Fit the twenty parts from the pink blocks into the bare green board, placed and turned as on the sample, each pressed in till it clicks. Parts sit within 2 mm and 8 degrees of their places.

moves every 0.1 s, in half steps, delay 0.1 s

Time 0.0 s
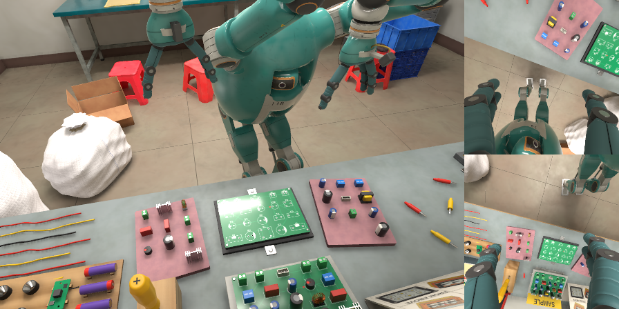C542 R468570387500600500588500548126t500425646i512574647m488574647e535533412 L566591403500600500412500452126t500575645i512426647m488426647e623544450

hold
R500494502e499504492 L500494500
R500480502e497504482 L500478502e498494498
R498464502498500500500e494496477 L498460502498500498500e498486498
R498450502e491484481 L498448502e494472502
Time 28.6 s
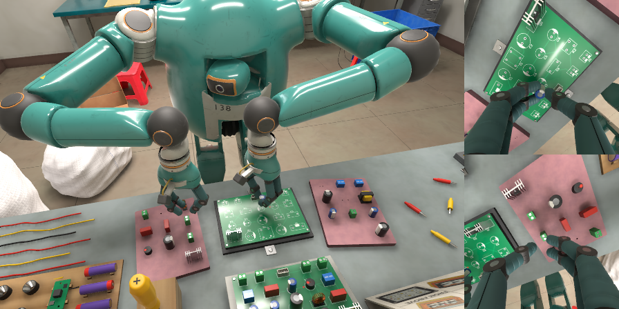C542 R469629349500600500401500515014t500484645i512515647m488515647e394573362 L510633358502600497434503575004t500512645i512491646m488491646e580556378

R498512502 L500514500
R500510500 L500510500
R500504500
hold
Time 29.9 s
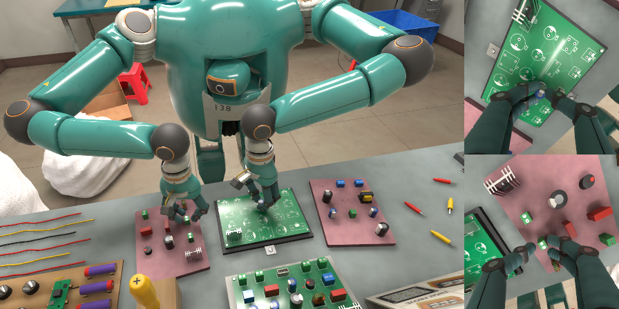C542 R468639349500600500401500516017t500482645i512517647m488516647e394578363 L510637358504600497436504577004t500512645i512491646m488491646e578558377

R500504500
hold
hold
Rt500504500i500496500m500496500 L500506500
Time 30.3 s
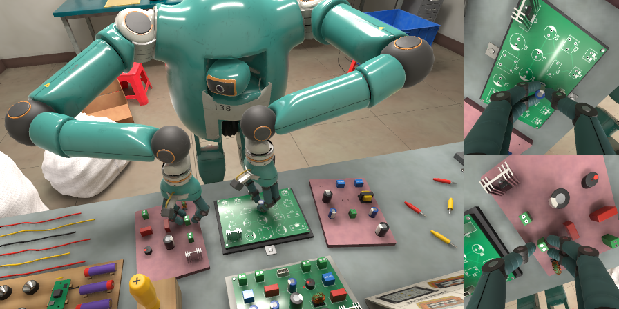C542 R468639349500600500401500516017t500482645i512517647m488516647e394578363 L510638358503600497436504577004t500512645i512491646m488491646e578559377

Rt500505500i500495500m500495500 L500512500
Ri500495500m500495500 L500514500
Rt500505500i500495500m500495500 L500518500500502500500
Rt500505500i500494500m500495500 L500520500
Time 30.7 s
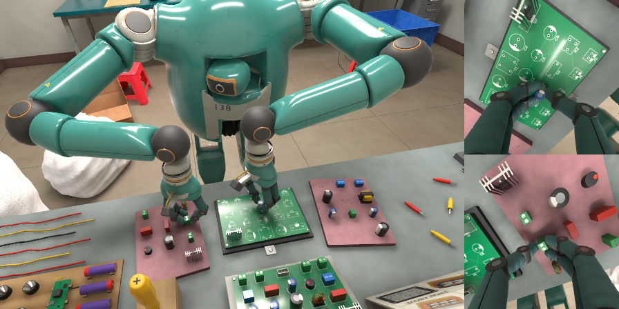C542 R468639349500600500401500516007t500487646i512512647m488511647e394578363 L510639358503600497436505577003t500511644i512491646m488491646e578559377

Rt500499500i500499500m500495500 L500514498
Ri500500499m500494500 L502504498
Rt500508497i500493497m500496498 L502492498
Rt500515494i500488495m500493496 L500492498
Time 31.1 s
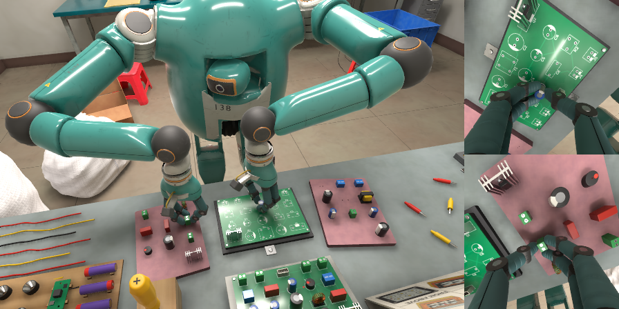C542 R468640349500600500401500516004t500487646i512511647m488506647e394579363 L510638358503600497437504577004t500511644i512491646m488491646e578559377

Ri500489496m500495496
Ri500488496
Rm500496498
R500500500t500511495i500487495 Lt500489495i500509496m500510496
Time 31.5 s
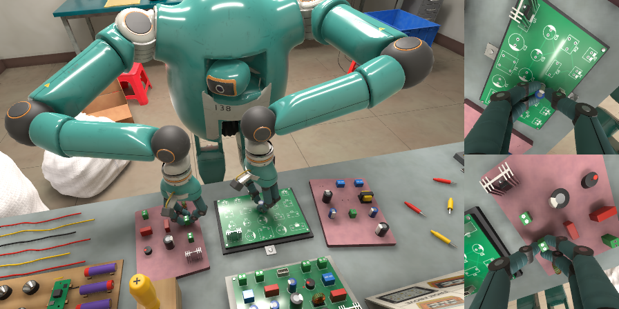C542 R468639349500600500401500516001t500490645i512512647m488505645e394578363 L510638358503600497437504577004t500512644i512491646m488491646e578559377

R500490500 L500498500t500496499i500503499m500503499e496490500
R500480500 L500502500t500501500i500499500m500499500
R500468500 Lt500502500i500498500m500498500
R502464500 Lt500503500i500497500m500497500
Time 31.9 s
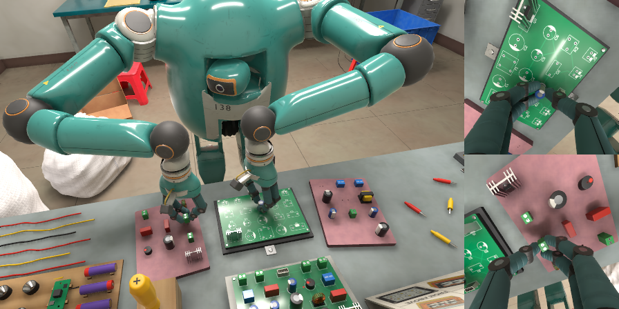C542 R468635349500600500401500516001t500490645i512512647m488505645e394576363 L510638358503600497437505577007t500514645i512490646m488489647e578558377

R500468500 Lt500503500i500496500m500496500
R500478500 L500500500
R500486500 L500490500t500500499
R502494500502502500500 L502480500500498500500t500501500i500497500m500497500
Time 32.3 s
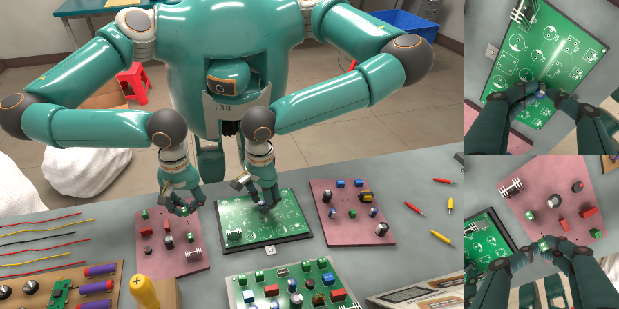C542 R468629349500600500401500516001t500490645i512512647m488505645e394573362 L510637358503600497437505577013t500516645i512486646m488486647e578557377

R514498505502510500500 L514472499500494500500
R531500509500522500500i500486494 L530470498500488500500t500502501
R557502517500542502500 L561478495500478502500
R582502525500562502500 L589488493500468502500
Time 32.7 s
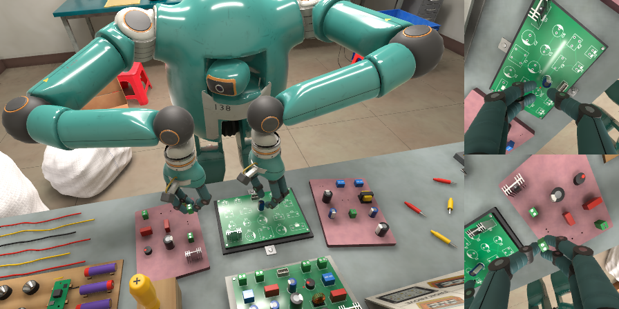C542 R475629351500600501406500533001t500490645i512511647m488505645e400576359 L517632357503600497429505570017t500518645i512484646m488483647e585554380

R600500530500574502500t500512495i500485494 L607496491502460502500i500499500
R608500535502580502500t500513494i500484493m500495498 L615498489502458502500
R610500535502584502500t500515493i500483492m500493497e608506475 L617500491500456502500
R608500533500584502500t500515492i500482491e608492481 L615500491500456502500
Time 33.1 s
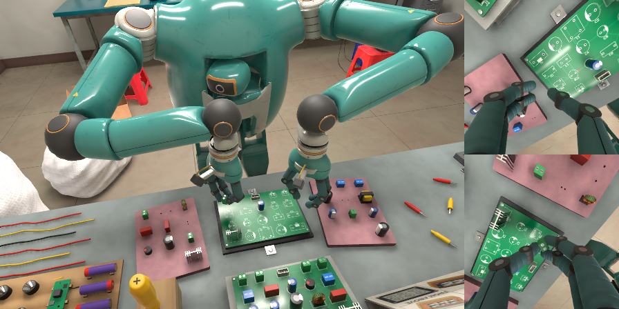C542 R498629359500600503441497581001t500490645i512511647m488505645e423581353 L542631355502600498411503545018t500518645i512483646m488483647e604552392

R608500533500584502500 L615500489502458502500
R606500533500582502500i500482492 L615498489502458502500
R600502532500578502500e600490506 L609500491500460502500e544488556
R590504529500570502500e588482509 L597500492500464502500
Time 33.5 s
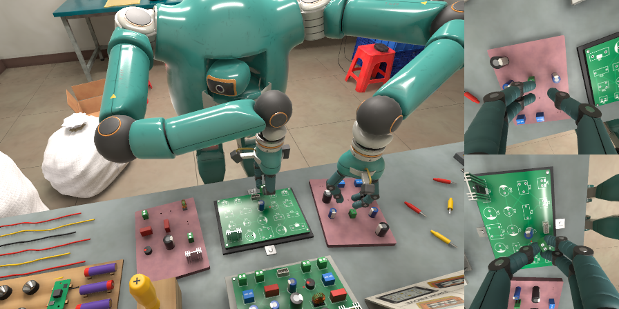C542 R521630367500600505499495600000t500491645i512511647m488505645e447580353 L568631353501600499401501514018t500518645i512483646m488483647e616550405

R565512519500552502500 L571500494500474500500
R539522511502532500500 L543504495500484500500
R516522505500516498500t500512494i500483492m500496498 L518508497500492500500
R504520502t500510496i500485494m500498500 L504510498
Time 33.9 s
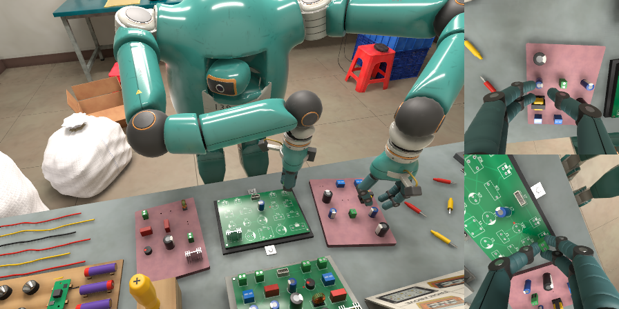C542 R531633370500600506526495596001t500491645i512511647m488505645e457581356 L579632352500600500400500500018t500518645i512483646m488483647e620550410

R500512500 L500508500
Rm500497499
hold
hold
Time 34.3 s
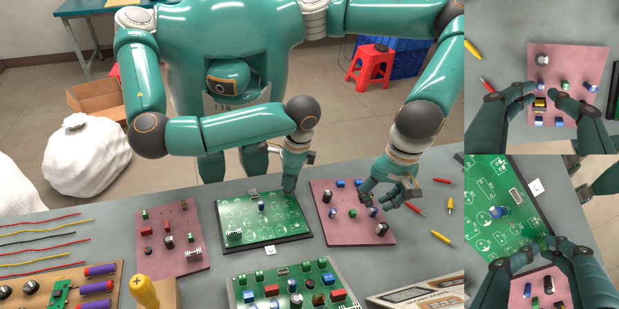C542 R531635370500600505526495596001t500490645i512511647m488505646e456582356 L579633352500600500400500500018t500518645i512483646m488483647e620550410

R498504502504500500500 L500508500
R496508502506502500500 L500516500
R498508500504502500500 L500520500
R500506500 L502520500
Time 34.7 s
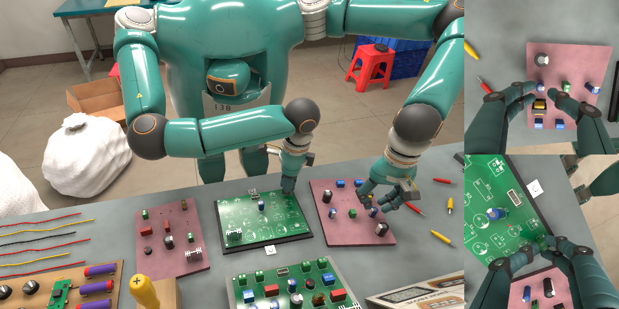C542 R531636370500600508527492596001t500490645i512511647m488505646e456583356 L578636352500600500400500500018t500518645i512483646m488483647e619552410

R500506500 L502518500
R500506500 L500516500
R500506500 L498510500
L500506500
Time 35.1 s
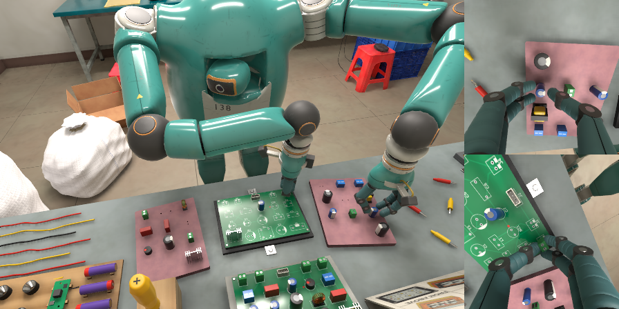C542 R531637370500600508527492596001t500490645i512511647m488505646e456584356 L579639352500600500400500500018t500518645i512483646m488483647e619554409

R500502500
hold
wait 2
R500506500 Lt500495500i500504500m500505500
R500512500
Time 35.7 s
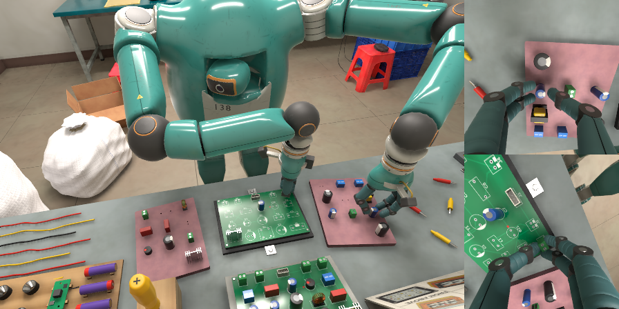C542 R531638370500600508527492596001t500490645i512511647m488505646e456584356 L579639352500600500400500500017t500518645i512483646m488483647e619554409

R498514500i500485493m500498499 Lt500495500i500504500m500505500
R498518500t500512494i500483492m500497499 Lt500495500i500504500m500506500
R500518500t500514494i500482492m500496499 Lt500499500i500504500m500501500
R500514500t500515493i500481491m500495498 Lt500501499i500502500
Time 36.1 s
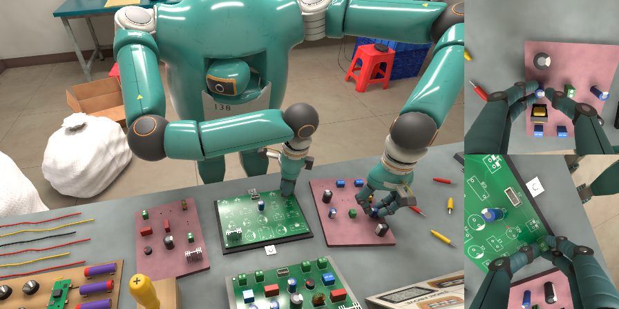C542 R531638370501600508527492596000t500491644i512511646m488505645e456584357 L579639352500600500400500500008t500513646i512487647m488488647e619554409

R500502500 Lt500493497i500504498m500506497
R500492500i500481492 Lt500486494i500507496m500511495
R500492500i500481491 Li500507497m500510496
R500492500500500500500 L500498500500498500500
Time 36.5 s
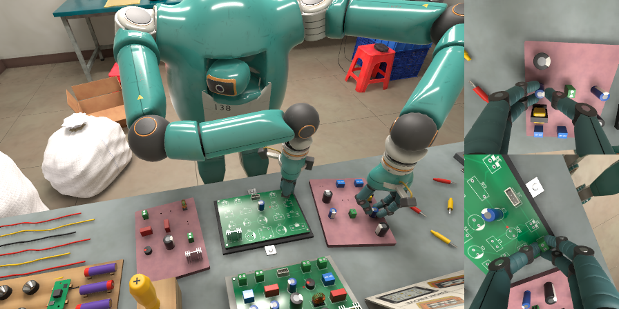C542 R531638370500600509527492596000t500491645i512512647m488505646e456584356 L579640352500600500400500500005t500511645i512489646m488489646e619554409

Li500507497m500510496
hold
Rt500511494i500485493m500496498
R500498500t500504498i500495498m500499499 L500490500
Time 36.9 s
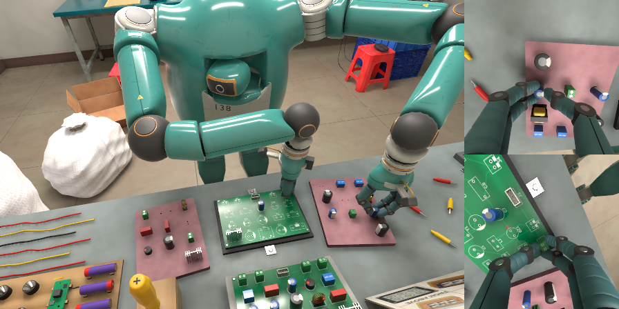C542 R531638370500600508527492596001t500491645i512512647m488505646e456584356 L579639351500600500400500499005t500511645i512489646m488489646e619554409

R500500500t500499500i500501500m500501500 L498480500
Rt500498500i500502500m500502500 L498468502
Rt500497500i500503500m500503500 L500462502
Rt500496500i500504500m500505500 L498462500
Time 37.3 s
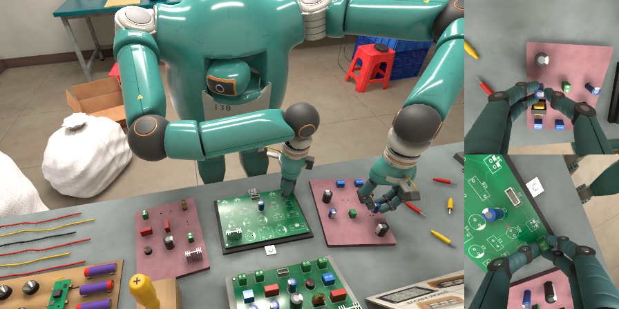C542 R531638370500600508527492596006t500488645i512515647m488507646e456584356 L579633352500600500400500499005t500511645i512489646m488489646e620551410

Rt500494500i500504499m500510500 L494470500
R500492500t500496500i500501499 L480482498
R498480500m500505501 L466492495502498500500
R488468499500494500500m500502501 L446498496502496498500
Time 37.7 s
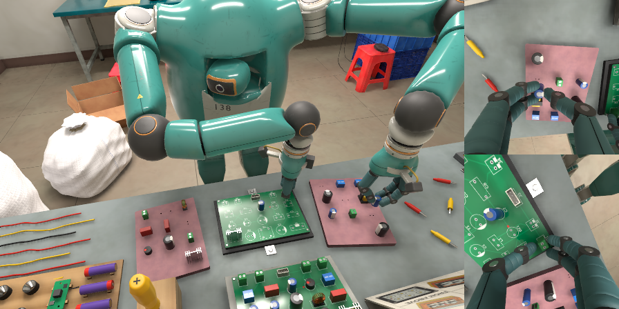C542 R531636370500600509527492596017t500483645i512517646m488516646e456583356 L574628351500600500400500498005t500511645i512489646m488489646e618549409

R474464496500486500500 L428498494500496498500e469498457
R450470492500472498500 L412498493498496498500e462498451
R427482486500460496500 L404500492500494500500e452504446
R403490482498448496500 L400500492500494500500
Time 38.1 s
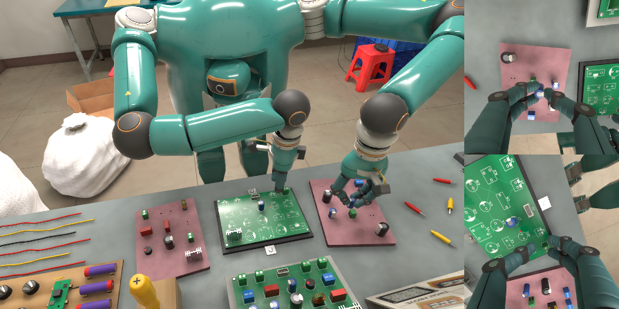C542 R520630368500600508507492599017t500483645i512517646m488517647e446580353 L556628350501600500400501495005t500511645i512489646m488489646e610550398

R387496481498440496500 L400500490500494498500
R381500482500436498500 L402502492500494498500
R379498480498434498500 L400500492498494500500
R379500480498434498500 L402500492498494500500
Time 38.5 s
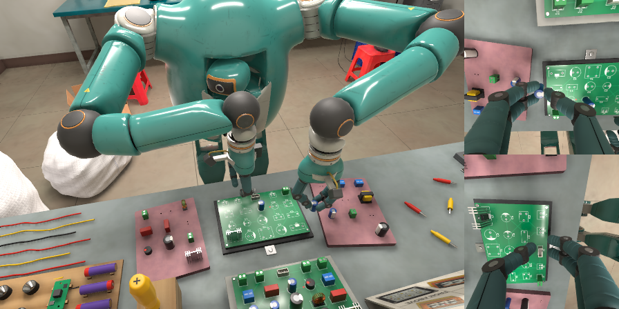C542 R495629363500600505460496592017t500483645i512517646m488517647e419576353 L534628348502600500401502490005t500511645i512489646m488489646e595552386

R379500480498434498500 L400500492500494500500
R381498480498434498500 L400500490500494500500e415502459
R381498480500434498500 L400500492500494498500
R379500480500434498500 L404500492498494498500
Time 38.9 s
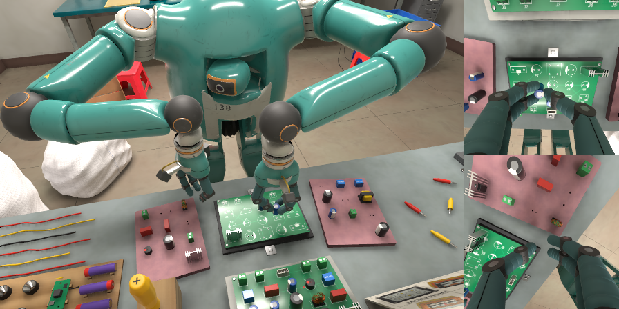C542 R468629358500600503421499561017t500483645i512517646m488517647e392569363 L512628346503600501401503485005t500511645i512489646m488489646e577553377

R383500480498436500500 L410500493498496500500
R397498484498442500500 L424502494500496500500
R417498485498452500500 L440510495500496500500
R445500489498466500500 L458520495
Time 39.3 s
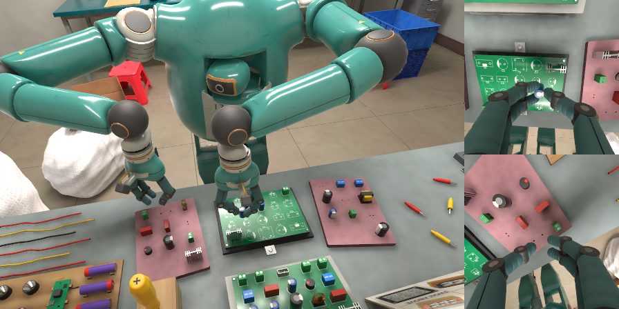C542 R445629354500600500403500522017t500483645i512517646m488517647e374560377 L495629345504600501402504482005t500511645i512489646m488489646e560555373

R466502493500480500500 L476528498
R484508497 L490528499
R496512500500498500500 L498522500
R500510500 L502512500
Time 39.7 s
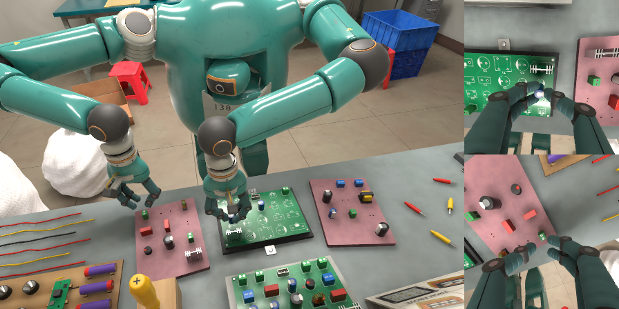C542 R441630353500600500401500513017t500483645i512517646m488517647e371558380 L491635345504600501402504482005t500511645i512489646m488489646e557558373

hold
hold
hold
R502510500 L500504498502504500500
R502520498500502502500 L500508498502508500500
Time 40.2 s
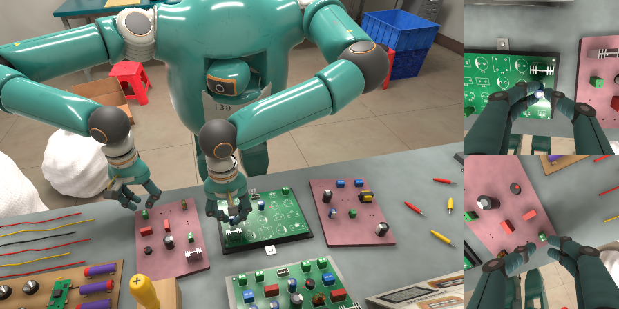C542 R441631353500600500401500513017t500483645i512517646m488517647e372559380 L491635345504600500402504482005t500511645i512489646m488489646e557559373

R500526498 L498508500
R498526498500502500500 L498506500
R500524500 L500506500
R500520502
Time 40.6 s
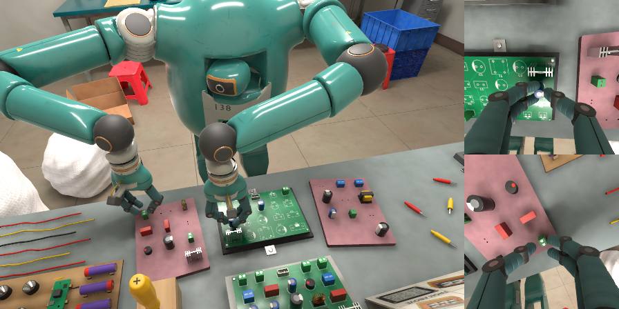C542 R441637353500600500401500515017t500483645i512517646m488517647e372562379 L491637345504600501401504485005t500511645i512489646m488489646e556560373

R500514502 L500504500
R500508500 L500506500
R500504498 Li500508497m500511496
Lt500488494i500510496m500512495
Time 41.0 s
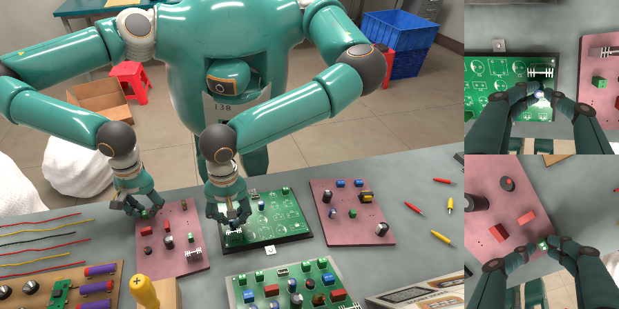C542 R441639353500600500401500515017t500483645i512517646m488517647e372564379 L491637345503600501401504485004t500511645i512489646m488489646e556560373

Lt500486494i500511496m500514495
Lt500485493m500514494
hold
L500504502
L500502504500502498500
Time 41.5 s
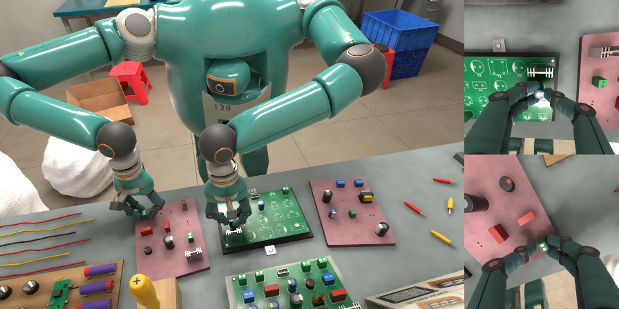C542 R441640353500600500401500515017t500483645i512517646m488517647e372564379 L491637345503600501401504485004t500510644i512489646m488490646e556560373

hold
L498504500
hold
L500502500
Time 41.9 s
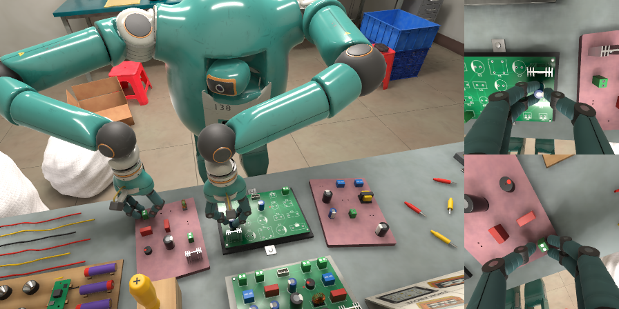C542 R441639353500600500401500515017t500483645i512517646m488517647e372564379 L491637345504600501401504486004t500510644i512489646m488490646e556560373

hold
L502502500
hold
L502504502
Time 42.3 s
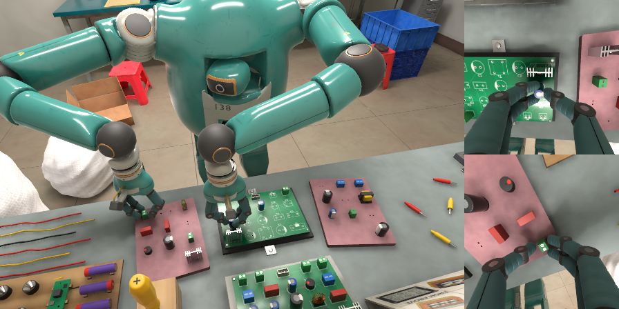C542 R441639353500600500401500515017t500483645i512517646m488517647e372564379 L491637345504600501401504486004t500510644i512489646m488490646e556560373

hold
L500504502
hold
L500504500
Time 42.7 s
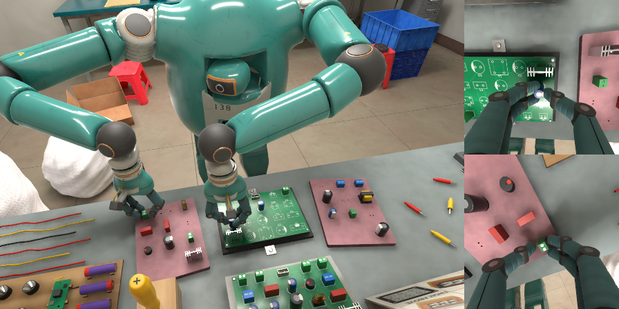C542 R441639353500600500401500515017t500483645i512517646m488517647e372564379 L491637345504600501401504486004t500510644i512489646m488490646e556560373

L500506500
hold
hold
L500504502502500500500
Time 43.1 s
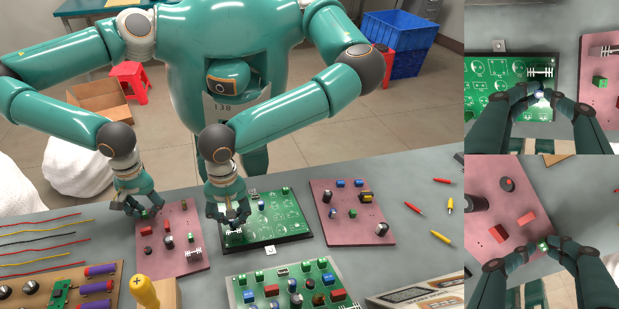C542 R441639353500600500401500515017t500483645i512517646m488517647e372564379 L491637345504600501401504486004t500510644i512489646m488490646e556560373

L500502504
L498502502
L496502500
L498502498
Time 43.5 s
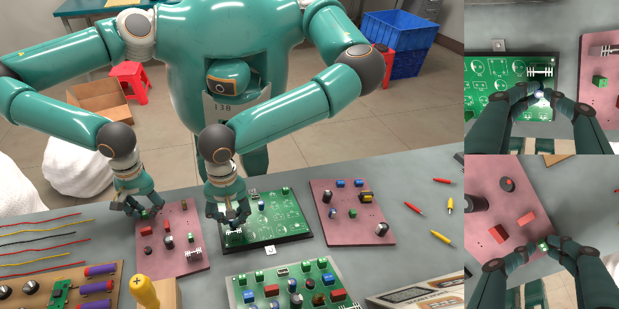C542 R441639353500600500401500515017t500483645i512517646m488517647e372564379 L491637345504600501401505486004t500510644i512489646m488490646e555560373

hold
L502502498
hold
L502502502
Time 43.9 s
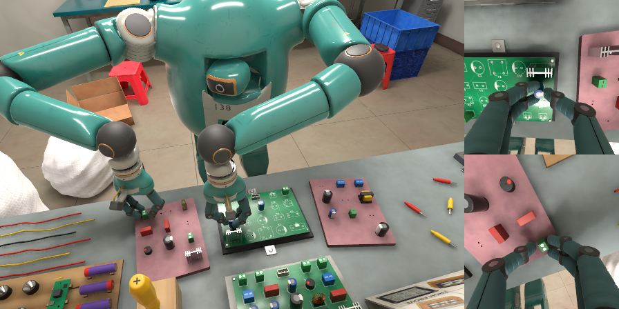C542 R441639353500600500401500515017t500483645i512517646m488517647e372564379 L491637345504600502401504486004t500510644i512489646m488490646e556560373

L502502504500500498500
hold
L500502504
L500504502
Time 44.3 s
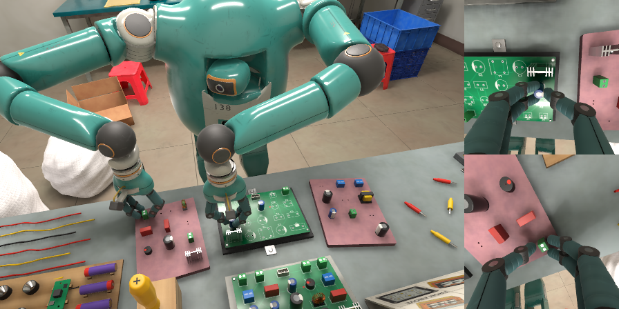C542 R441639353500600500401500515017t500483645i512517646m488517647e372564379 L491637345505600501401505486004t500510644i512489646m488490646e555560373

L500504498
hold
L500502500
L500502500
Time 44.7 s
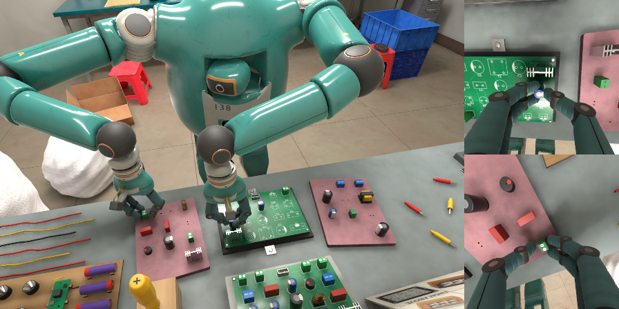C542 R441639353500600500401500515017t500483645i512517646m488517647e372564379 L491638345505600502401505486004t500510644i512489646m488490646e555560373

hold
hold
Rt500504500i500496500m500495500 L500506500
L500512500
Rt500504500i500496500m500495500 L500518500
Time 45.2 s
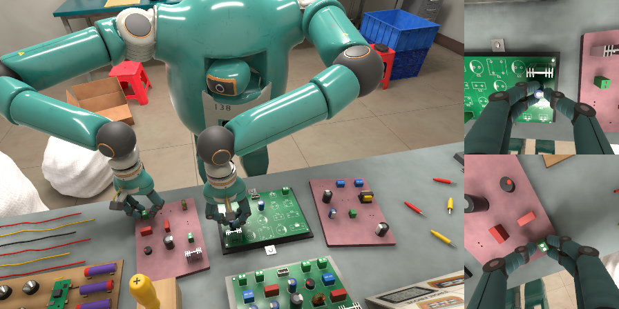C542 R441639353500600500401500515011t500486645i512514646m488513647e372564379 L491638345505600501401505486003t500510644i512489646m488490646e555561373

Rt500504500i500495500m500494500 L500522500
Rt500504500m500495500
Rt500499500i500501500m500494500
Rt500503499i500497499m500497499 L502506500
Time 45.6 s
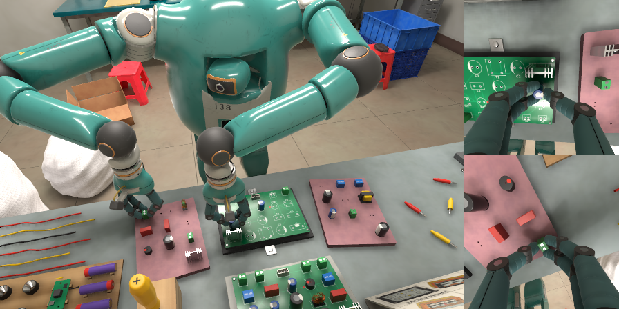C542 R441639353500600500401500515006t500488646i512512647m488508647e372564379 L491639345505600501401505486003t500509644i512489646m488490646e555561373

Rt500509496i500492497m500494497 L502496500
Rt500513494i500489496m500493496 L500494500
hold
Ri500489496
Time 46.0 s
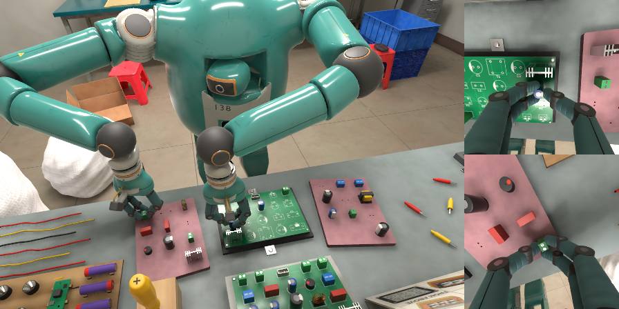C542 R441640353500600500401500515002t500490644i512512647m488505646e372564379 L491638345505600502401505486003t500510644i512489646m488489646e555561373

Rt500510496
Rm500495498 Li500511495
R500490502 L500498500t500491496i500507497m500509497
R500480502 L500502500t500501499i500500499m500500499
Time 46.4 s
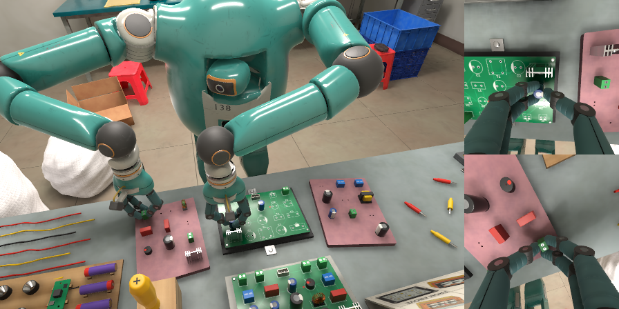C542 R441638353500600500401500515002t500490645i512512647m488505646e372563379 L491638345505600502401505486004t500510644i512489646m488489647e555561373

R502468500 Lt500508501i500495500m500494500
R504464500500504500500 Lt500508501i500494500m500494500
R512468501500512500500 Lt500507501i500494501m500494500
R520478504502520500500 L500500500t500503501
